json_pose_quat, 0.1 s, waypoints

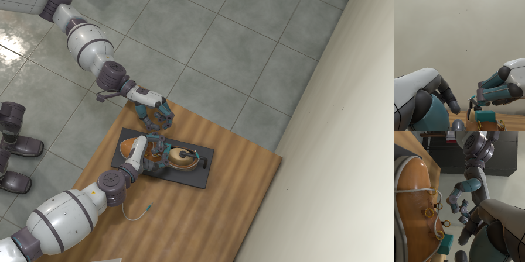R 825 -56 136, 79 35 -51, -34 93 11, 3, tips 23 41 133, 27 75 136, 9 55 86. L 791 22 110, 55 -61 -58, -79 -15 -59, 3, tips 24 -41 133, 26 -75 135, 9 -54 93. Base. Camera 935 -516 1613, -2 35 -94, 98 19 5
{"right": {"position": [0.825, -0.056, 0.136], "rotation": [0.479, -0.122, 0.859, 0.133], "gripper": 0.003, "thumb": [0.023, 0.041, 0.133], "index": [0.027, 0.075, 0.136], "middle": [0.009, 0.055, 0.086]}, "left": {"position": [0.791, 0.022, 0.110], "rotation": [0.007, 0.604, -0.650, 0.460], "gripper": 0.003, "thumb": [0.024, -0.041, 0.133], "index": [0.026, -0.075, 0.135], "middle": [0.009, -0.054, 0.093]}, "base": [0.000, 0.000, 0.000]}

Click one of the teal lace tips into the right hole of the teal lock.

{"right": {"position": [0.825, -0.056, 0.153], "gripper": 0.002, "middle": [0.009, 0.054, 0.093]}, "left": {"position": [0.790, 0.021, 0.110], "thumb": [0.024, -0.042, 0.133], "middle": [0.009, -0.054, 0.092]}, "base": [0.000, 0.000, -0.001]}
